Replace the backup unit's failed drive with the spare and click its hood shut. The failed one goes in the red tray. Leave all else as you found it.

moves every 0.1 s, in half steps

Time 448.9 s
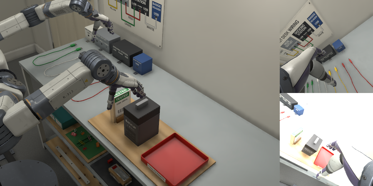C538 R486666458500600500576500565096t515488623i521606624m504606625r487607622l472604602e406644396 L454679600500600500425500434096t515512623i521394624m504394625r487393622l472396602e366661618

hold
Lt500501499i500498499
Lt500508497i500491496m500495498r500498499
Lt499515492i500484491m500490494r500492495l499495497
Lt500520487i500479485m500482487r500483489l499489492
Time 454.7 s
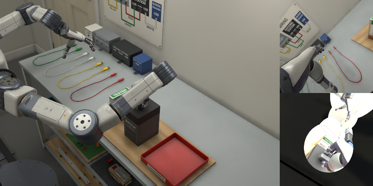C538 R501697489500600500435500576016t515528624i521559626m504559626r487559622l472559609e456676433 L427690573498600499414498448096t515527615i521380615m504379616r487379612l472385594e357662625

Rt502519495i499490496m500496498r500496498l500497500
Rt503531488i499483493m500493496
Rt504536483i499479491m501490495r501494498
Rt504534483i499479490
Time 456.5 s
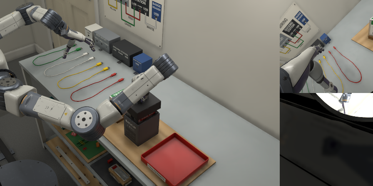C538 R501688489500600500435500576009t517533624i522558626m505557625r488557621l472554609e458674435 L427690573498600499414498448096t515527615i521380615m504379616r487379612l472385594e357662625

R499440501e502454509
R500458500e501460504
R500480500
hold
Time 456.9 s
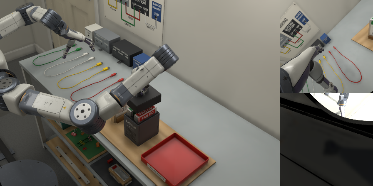C538 R501681489500600500435500576009t517533624i521558626m505557625r488556621l472554609e458667436 L427690573498600499414498448096t515527615i521380615m504379616r487379612l472385594e357662625

hold
hold
Rt502533484i498478490m500491496r500497499
Rt501529487i498481491m500492496r500498499
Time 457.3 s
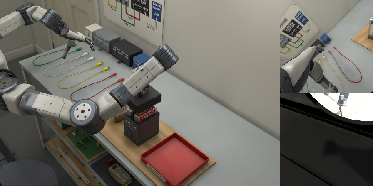C538 R501681489500600500435500576010t517533624i523558626m505557625r488557621l472554609e458667436 L427690573498600499414498448096t515527615i521380615m504379616r487379612l472385594e357662625

Rt501526490i498483493m500493497
Rt500523491i498484493m500494497r500498499
Rt500521492i501485494r500499500
Rt500520493m500495498
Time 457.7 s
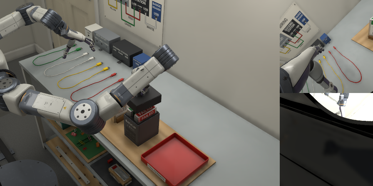C538 R501681489500600500435500576010t516533624i521558626m505558625r488557621l472554609e458667436 L427690573498600499414498448096t515527615i521380615m504379616r487379612l472385594e357662625

Rt500519493r500499500
Rt500518494 B500498500
Ri499486495m500495498 B500492500
Rt500518494i499487495 B500483500
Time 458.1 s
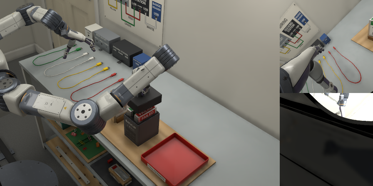C538 R502680488500600499435500576011t516532624i521558626m504558625r487557621l472554609e459667435 L428690572499600499414498448096t515527615i521380615m504379616r487379612l472385594e358662624

B500473500
Rt500517494 B500464500
B500456500
B500449500
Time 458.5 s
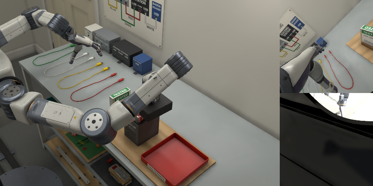C538 R513681476500600499435500576011t516532624i521558626m504558625r487557621l472554609e468667425 L439690560498600499414498449096t515527615i521380615m504379616r487379612l472385594e367662614

Rm500496498 B500443500
B500438499
B500434499
B500431500
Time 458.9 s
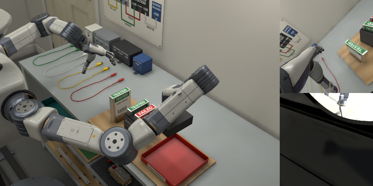C538 R530681455500600500435500576011t515532624i521558626m504558625r487557621l472554609e485667405 L457690539498600499414498449096t515527615i521380615m504379616r487379612l472385594e385662594

B500429500
B500428500
B500430500
B500432500
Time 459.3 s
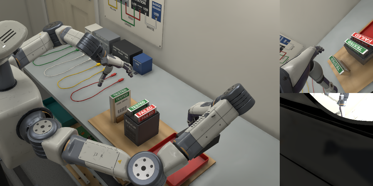C538 R550681432500600500435500576011t515532624i521558626m504558625r487557621l472554609e505667382 L477690516498600499414498449096t515527615i521380615m504379616r487379612l472385594e404662571

B500435499
B500439499
B500445500
B500452500
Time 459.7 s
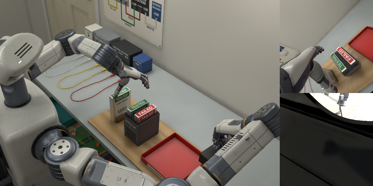C538 R567681412500600500435500576011t515532624i521558626m504558625r487557621l472554609e522667362 L494690497498600499414498449096t515527615i521380615m504379616r487379612l472385594e422662551

B500459500
B500467500
B500476500
B500486500
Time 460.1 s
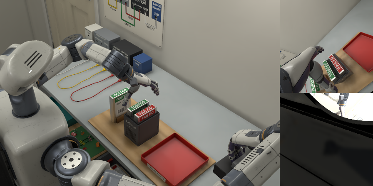C538 R575681403499600500435500576011t515532624i521558626m504558625r487557621l472554609e531667351 L502690487498600499414498449096t515527615i521380615m504379616r487379612l472385594e431662540

hold
hold
hold
hold
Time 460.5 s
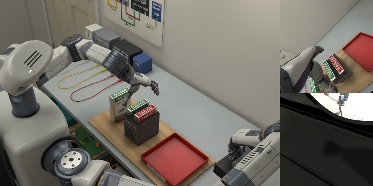C538 R575681403500600500435500576011t515532624i521558626m504558625r487557621l472554609e532667350 L502690488498600499414498449096t515527615i521380615m504379616r487379612l472385594e432662539

hold
L509516489
L515532484
L518544481
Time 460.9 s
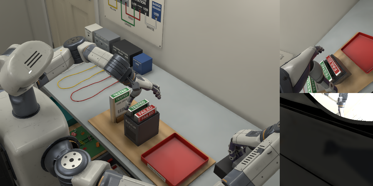C538 R575681403500600500435500576011t515532624i521558626m504558625r487557621l472554609e532667350 L504694485498600499414498449096t515527615i521380615m504379616r487379612l472385594e434664538

L518542484
Rt499517494r500499500 L510538488
L505532493
L500530497
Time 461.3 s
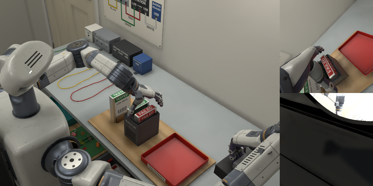C538 R575681403500600500435500576011t515532624i521558626m504558625r487558622l472554609e532667350 L506702483498600499414498449096t515527615i521380615m504379616r487379612l472385594e436668537

L500528500
L500518500
L500506500
hold
Lt500497502i500506504m500507504r500505504l500506505
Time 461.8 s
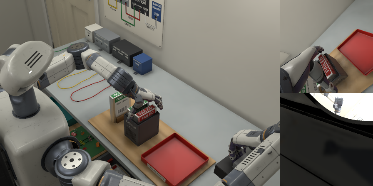C538 R575681403500600500435500576011t515532624i521558626m504558625r487558622l472554609e532667350 L506705483498600499414498449096t515527615i521380615m504379616r487379612l472385594e436671537

Lt500488507i500512508m500513508r500511508l500511508
Lt500488507i500512508m500512508r500512508l500511508
Li500513506m500512505r500513505l500513507
Lt500495503i500514504m500499499r500514502l500510505
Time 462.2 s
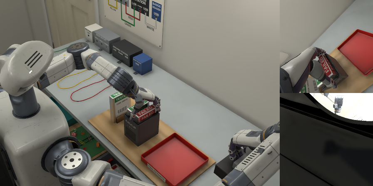C538 R575681403500600500435500576011t515532624i521558626m504558625r487558622l472554609e532667350 L506705483498600499414498449096t515515622i521393624m504389624r488392621l473399604e436670537

Lt500487503i500511502r500504501
Li500512500m500497498r500497500l500502501
Lt500485501i500511500l500511502
Lt500501501i500511500l500510502
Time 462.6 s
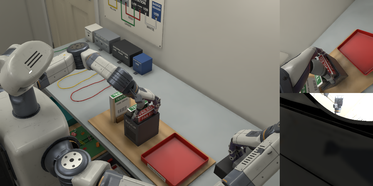C538 R575681403500600500435500576011t515532624i521558626m504558625r487558622l472554609e532667350 L506705483498600499414498449093t515506623i521410625m504387622r487390620l473409608e436670537

Lt500496503i500502501m500503501r500502501l500499500
Lt501480504i500507500m500509502r501505501l500489497
Lt501462501i500515499m500512502r501507502
Lt501457499i500518498m500513502r501507502
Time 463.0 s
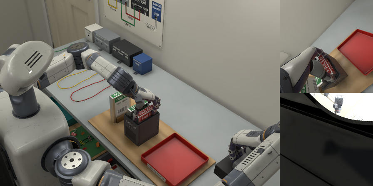C538 R575681403500600500435500576011t515532624i521558626m504558625r487558622l472554609e532667350 L506705483498600499414498449081t516500626i521421626m503387622r487390620l473405607e436670537

Lt500462498i500515498m501518503r501509502l500499500
Lt500463495i500508498m501523504r501512503l500503502
Li499504499r501513503
Lm502524504
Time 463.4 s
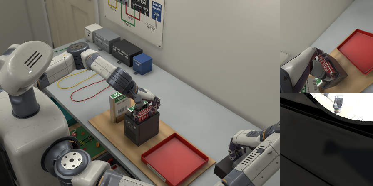C538 R575681403500600500435500576011t515532624i520558626m504558625r487558622l472554609e532667350 L505705483498600499414498449071t516496626i521433624m503387622r486390620l473406607e436671537

Lt499463495i499501500m502523504
L501492501r502511503
L500476503
L501450501
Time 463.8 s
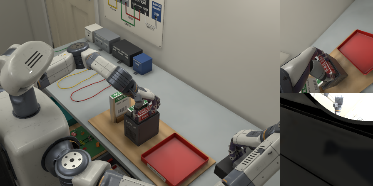C538 R575681403500600500435500576011t515532624i521558626m504558625r487558622l472554609e532667350 L505703483498600499414498449072t516496626i521432624m503387623r486390620l473407608e436670537

L501420501e499436496
L500392500e492404494
L499378501e485382487
L500374500t499463495m503523503r503513503e485394481
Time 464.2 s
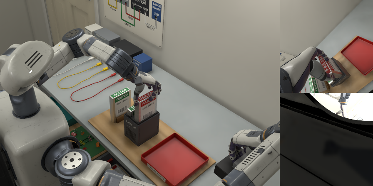C538 R575681403500600500435500576011t515532624i521558626m504558625r487558622l472554609e532667350 L506683483498600499414498449072t516496626i521432624m503386623r486389620l473407608e435654536

L503378497e483394472
L518400478e503416459
L545438451e535446441
L566476427t498464496e562476425
